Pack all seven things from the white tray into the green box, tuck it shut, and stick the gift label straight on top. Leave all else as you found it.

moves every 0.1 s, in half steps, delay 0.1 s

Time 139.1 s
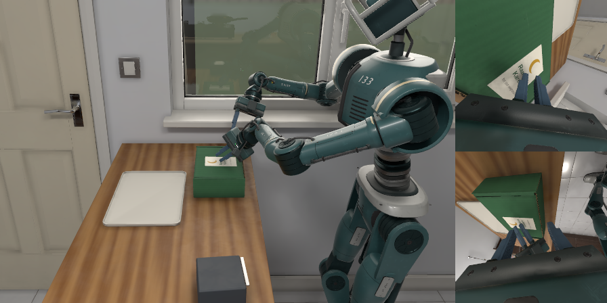C525 R514656625471579446593536502065e601630669 L493672601436567538443426535012e545624508

L502494499
L497482499
L479480499
L462490499
L469510500
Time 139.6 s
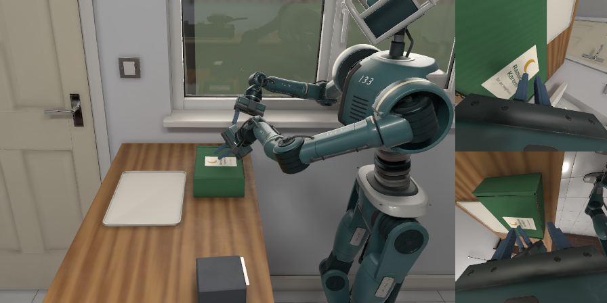C525 R514656625471579446593536502065e602630669 L490670601437567538443426535013e544623508

L487524500
L500520500
hold
L502494499
L497482499
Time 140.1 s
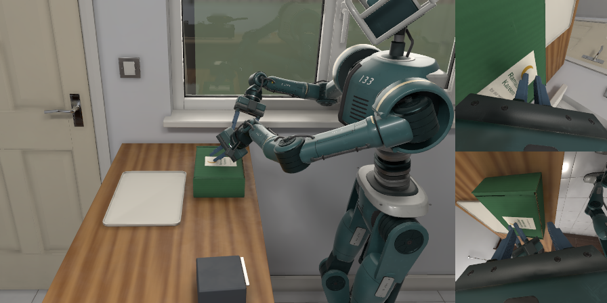C525 R514656625471579446593536502065e602630669 L487672601436567539443426535012e545623509

L478480500
L462492499e496482511
L469510500e500492513
L489524501e504504509
L500522500
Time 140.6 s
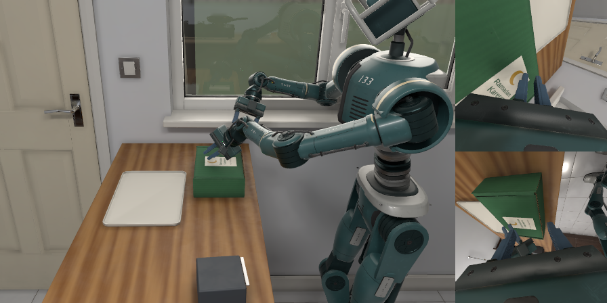C525 R514656625471579446593536502065e602630669 L481671601437567538443426535013e544620511

hold
L500508500
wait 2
L500494500
L503478496502500499506
L515462481
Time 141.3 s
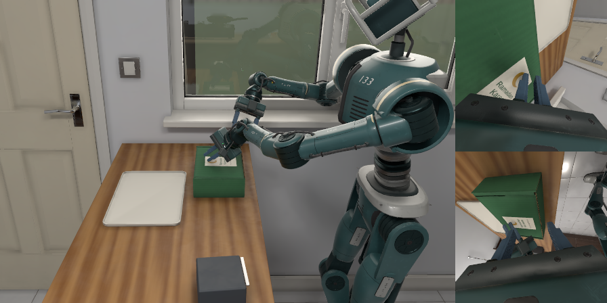C525 R514656625471579446593536502065e601630669 L482672601436567538443426535013e544621511

L532456462500500500510
L548462440
L560472428500500500511
L565480421
L567482420500500500512
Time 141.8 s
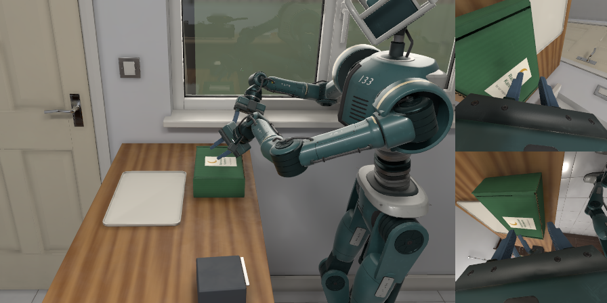C525 R514656626471579446593536502065e601630669 L493662588436567539443425535038e541621490

L566482418e504496413
L567482420499500498510
L563482424
L558484433500500500503
L544488449
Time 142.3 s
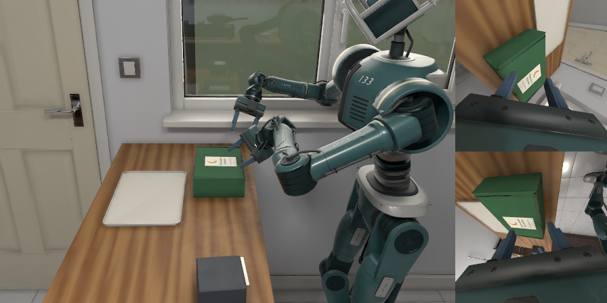C525 R514656625471579446593536502065e602630669 L508657570437567539443426535057e542620473

L530492465
L513496482
hold
hold
L500500500
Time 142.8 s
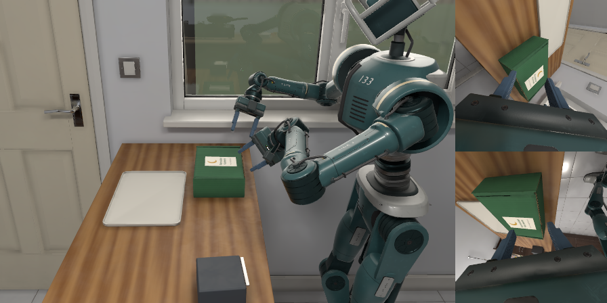C525 R514656625471579446593536502065e602630669 L515655562437567539443425535059e544620465

hold
hold
hold
hold
hold
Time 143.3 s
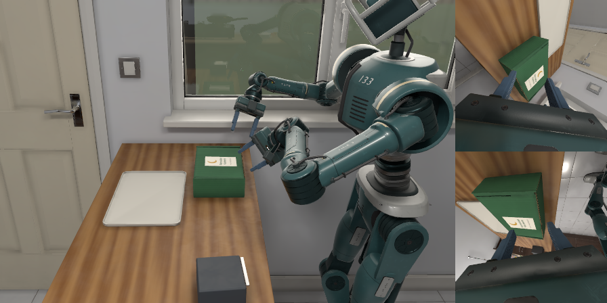C525 R514656625471579446593536502065e602630669 L515655562437567539443425535059e544620465

hold
hold
hold
hold
hold
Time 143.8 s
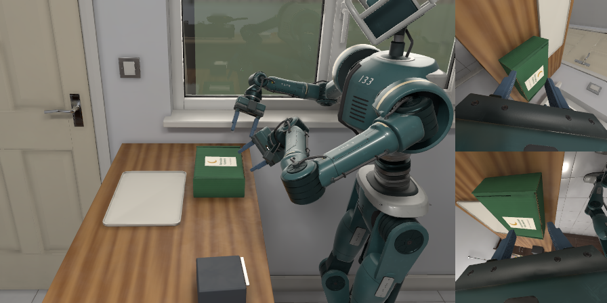C525 R514656625471579446593536502065e602630669 L515655562437567539443425535059e544620465

done
